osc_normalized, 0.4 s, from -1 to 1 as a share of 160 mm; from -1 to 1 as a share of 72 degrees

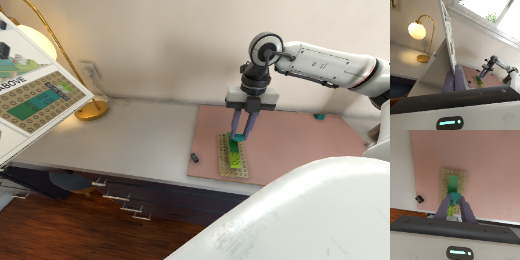R 332 -330 100, -7 4 -100, -61 -80 1, 31. L 317 329 385, 66 -72 -22, -56 -66 50, 3. Base. Camera 141 -40 440, 61 -36 -71, -50 -86 0

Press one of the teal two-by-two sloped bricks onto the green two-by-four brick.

[0.006, 0.045, -0.033, 0.000, -0.002, 0.017, 0.67, 0.000, 0.000, 0.000, 0.000, 0.000, 0.000, 1.00, 0.000, 0.000, 0.000]
